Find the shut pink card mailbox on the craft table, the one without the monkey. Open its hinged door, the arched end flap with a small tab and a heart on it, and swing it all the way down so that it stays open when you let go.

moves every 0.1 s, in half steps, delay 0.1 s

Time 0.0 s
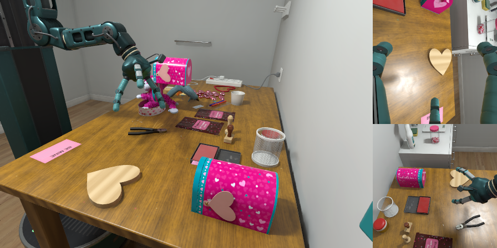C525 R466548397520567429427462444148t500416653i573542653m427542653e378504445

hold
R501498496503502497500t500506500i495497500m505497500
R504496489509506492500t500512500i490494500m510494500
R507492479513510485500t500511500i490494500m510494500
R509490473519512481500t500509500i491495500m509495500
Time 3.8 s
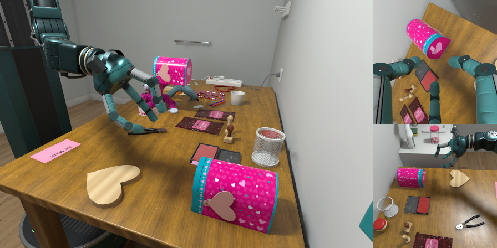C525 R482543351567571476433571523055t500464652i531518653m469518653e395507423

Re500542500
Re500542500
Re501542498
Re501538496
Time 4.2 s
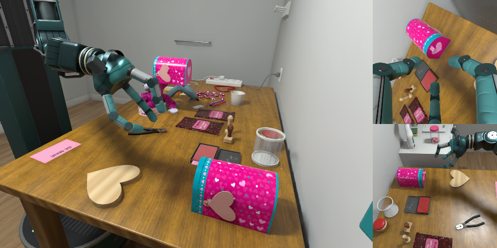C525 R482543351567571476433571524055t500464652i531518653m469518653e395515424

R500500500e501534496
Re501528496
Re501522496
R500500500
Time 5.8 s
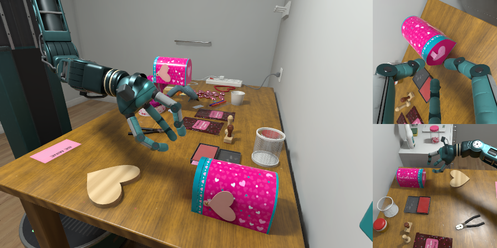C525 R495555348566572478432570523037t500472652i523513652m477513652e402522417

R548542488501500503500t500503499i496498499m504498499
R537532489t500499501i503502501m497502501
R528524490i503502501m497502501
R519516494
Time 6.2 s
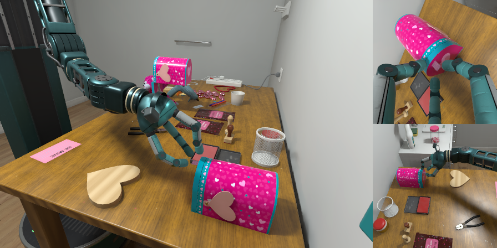C525 R505563346565573478431568524032t500474652i521512651m479512651e412515410

R511510497499500502500
hold
R503500499
hold
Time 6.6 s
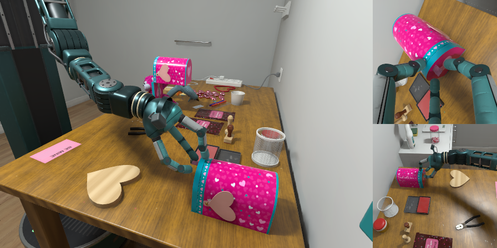C525 R507565345564573478431568524037t500473652i523513652m477513652e415513407

R500500500
Rt500495500i497499501m503499501
hold
Rt500494500
Rt500495500i497499500m503499500
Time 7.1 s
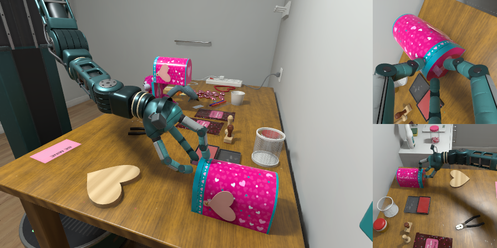C525 R507565345564573478431568524037t500470652i522513653m478513653e415512407

hold
Ri497499500m503499500
Ri497499500m503499500
hold
Ri497499500m503499500
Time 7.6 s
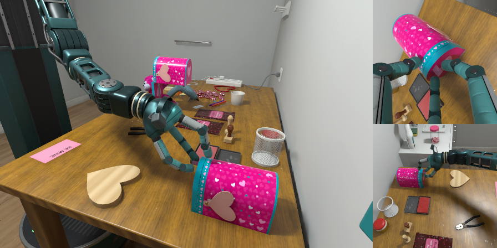C525 R507565345564573478431568524035t500465652i518510653m482510653e415512407

hold
Ri497499500m503499500
Ri497498500m503498500
Ri497498500m503498500
Ri499499500m501499500
Ri499499500m501499500
hold
R495500503
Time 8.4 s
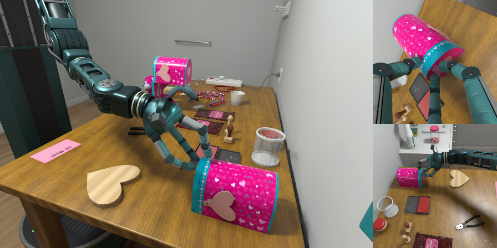C525 R507565345564573478431568524029t500465652i515508654m486508654e415512407

R488502504499500497500i498499499m502499499
R479506508
R470510509499500497500
R465514512499500496500
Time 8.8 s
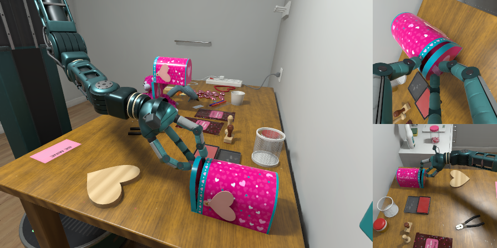C525 R504566346565572478431569523028t500465652i514508654m486508654e413514409

R460520514499500496500
R460526514499500496500
R462530513497500495500
R467534512497500495500
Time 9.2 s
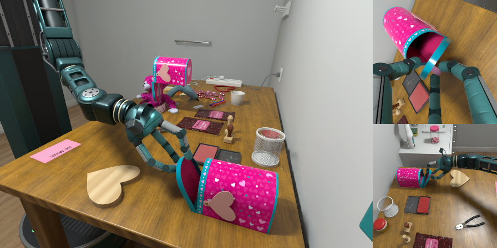C525 R496571349568570477434571523028t500465652i514508654m486508654e406519413

R470538509499500496500
R474540508499500496500
R479542508499500496500
R484540505499500497500
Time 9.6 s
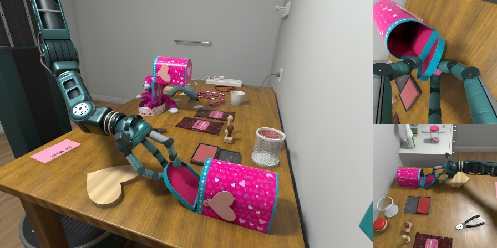C525 R490579351570567476436574522028t500465652i514508654m486508654e403520414

R491534503499500497500
R495526503
R496518501
hold
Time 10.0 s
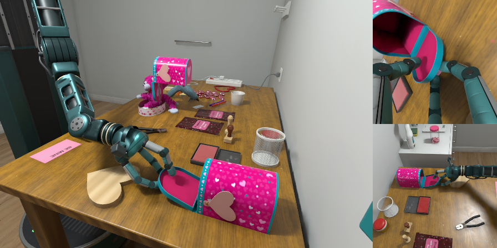C525 R488585352571566476438575521028t500465652i514508654m486508654e405518411

R499502502500500500500
hold
hold
R500502500
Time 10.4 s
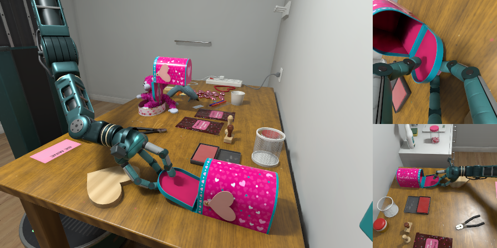C525 R487586352571566476438575521028t500465652i514508654m486508654e406518410

R498504499i499500500m501500500
Ri501500500m499500500
R495500503t500498500i501501500m499501500
R486498504t500497500i502501500m498501500
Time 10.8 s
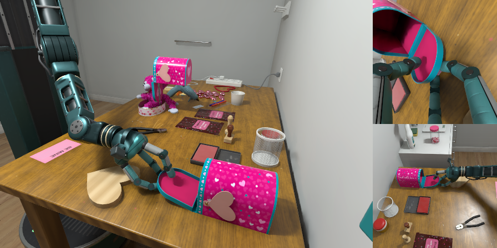C525 R487586352571566476438575521029t500465652i515509654m485508654e406517409

R476496509t500496500i503501500m497501500
R465484512501500503500t500494500i507504499m493504499
R455468517t500490500i516509499m484509499
R455442517501500503500t500486500i520512499m480512499
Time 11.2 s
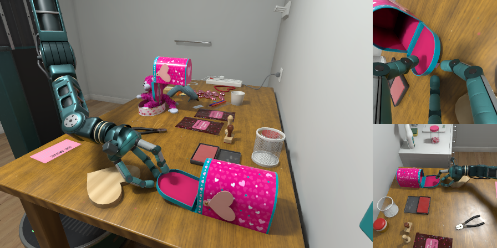C525 R481584354570567476437574522040t500459652i519511653m481511653e400522416

R457420515501500504500t500490500
R467410510t500496500
R476414509501500503500t500501500
R484432505t500503500
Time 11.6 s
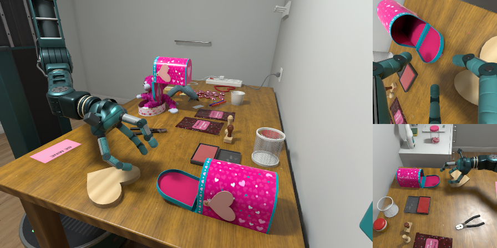C525 R473568357569569476435573522075t500448652i537521653m463521653e390527429

R489450503t500504500
R495474503t500505500
R499490502t500505500
Rt500505500
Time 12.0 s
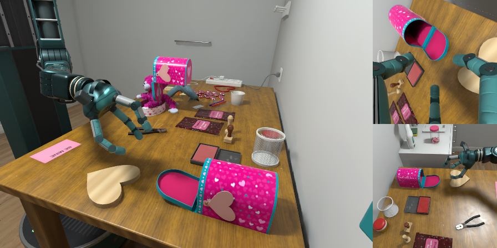C525 R471559357568569477434572522072t500453652i538522653m463522653e387528432

Rt500503500
R501500498
hold
hold
hold
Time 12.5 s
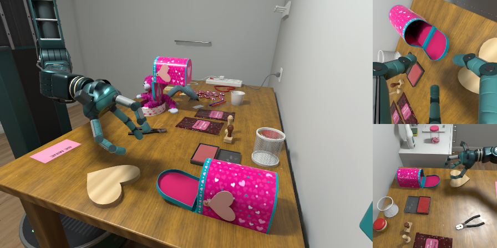C525 R471559357568569477434572522070t500457652i538522653m462522653e388528432

hold
hold
hold
hold
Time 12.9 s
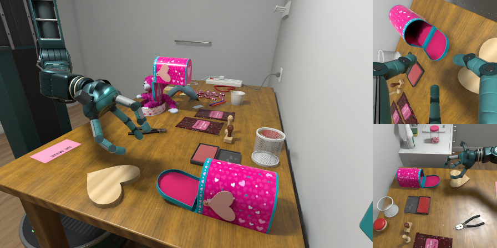C525 R471559357568569477434572522070t500457652i538522653m462522653e388528432

hold
hold
hold
hold
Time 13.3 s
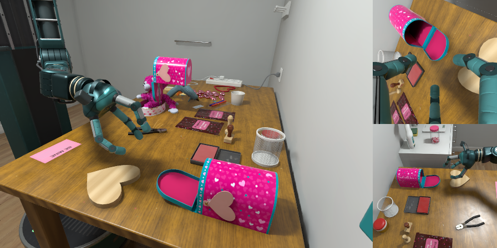C525 R471559357568569477434572522070t500457652i538522653m462522653e388528432

done
